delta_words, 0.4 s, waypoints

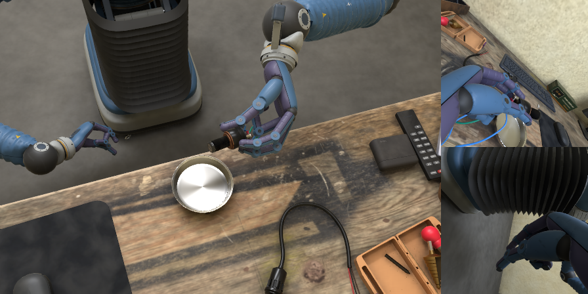R -253 1205 618, 74 67 6, 7 -17 98, 9, tips 16 24 144, 15 60 142, 6 36 80, -9 31 70. L 64 632 356, -75 9 -66, -66 -21 72, 28, tips 13 -24 145, 24 -64 143, 6 -69 143, -9 -36 57. Camera 1658, 5 89 46, 100 -6 0

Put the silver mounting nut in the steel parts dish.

R left 14 down 72 away 26 tipaway 19 cw 13 tipleft 12 close 2t499499499i500500500m500499501r500500500 L right 0 tipaway 0 close 15t503467496i498515495m499523489r500500500
